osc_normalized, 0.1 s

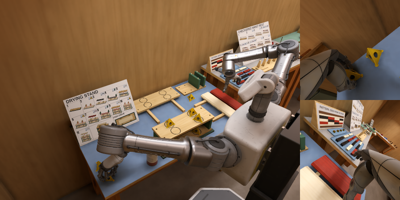R 421 -536 152, 0 0 -100, -3 -100 0, 104, tips 6 -34 118, 25 136 118, 6 136 119, -11 137 114. L 516 467 23, -7 19 -98, -18 -97 -17, 39, tips 14 -23 134, 25 -79 136, 7 -79 135, -10 -43 71. Base. Camera -141 785 1085, 57 -54 -62, -70 -72 -1

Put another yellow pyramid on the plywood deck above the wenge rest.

[0.000, 0.000, 0.000, 0.000, 0.000, 0.000, -1.00, 0.000, 0.000, 0.000, 0.000, 0.000, 0.000, 0.000, 0.000, 0.000, 0.000, 0.000, 0.000, 0.000, 0.000, 0.000, 0.000, 0.000, 0.000, 0.38, 0.003, -0.022, 0.000, 0.000, 0.022, 0.000, 0.000, 0.022, 0.000, 0.000, 0.000, 0.000, 0.000, 0.000, 0.000]
